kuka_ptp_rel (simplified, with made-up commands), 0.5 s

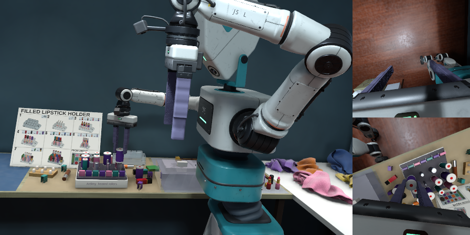R joints 61 76 -57 102 84 -96 -41, 416 -431 934, 0 0 -100, 91 -42 0, 36. L joints 13 136 9 100 140 -102 14, 306 398 1241, 0 0 -100, 0 -100 0, 128. Torso joints 376. Base. Camera 410 1096 1390, -15 -97 -18, -99 14 9

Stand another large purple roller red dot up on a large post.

R: PTP_REL {A1 -4.58, A2 -0.48, A3 -2.05, A4 -0.83, A5 -2.58, A6 6.16, A7 -0.27}
R: GRIP(26.5)
